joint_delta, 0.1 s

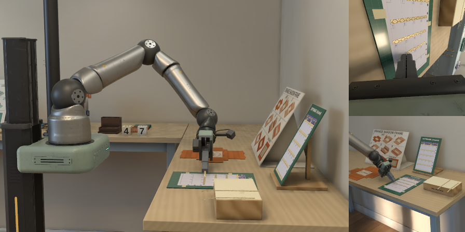R joints -53 63 -49 108 -7 39 24, 506 -42 826, -1 -77 -64, 0 -64 77, 0. Torso joints 510. Camera 545 -1537 1178, -9 99 -12, 100 9 0

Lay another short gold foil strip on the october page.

hold
